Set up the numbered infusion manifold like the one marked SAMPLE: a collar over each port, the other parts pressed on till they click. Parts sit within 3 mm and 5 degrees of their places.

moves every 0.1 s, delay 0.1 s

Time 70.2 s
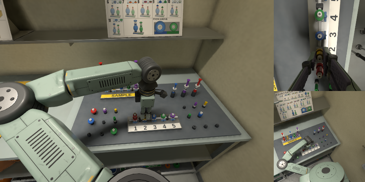C543 R506615336500600501507501400016e425555298

R500499500
hold
hold
R500499500500499500511
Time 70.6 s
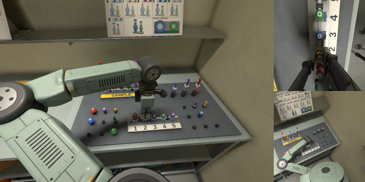C543 R506614336500600500507500400016e425555297

hold
R500499500500500500500
hold
hold
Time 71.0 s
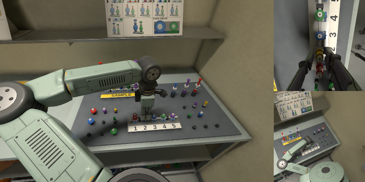C543 R506614336500600500507500400027e425555297

hold
R500494500
R500482500
R494476500500500500512
R485479500
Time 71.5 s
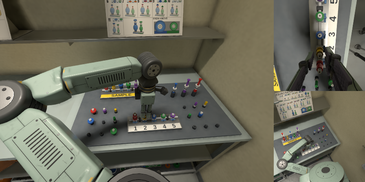C543 R505608336500600500507500400029e425553295

R472488499
R460496499
R452503499
R450507499
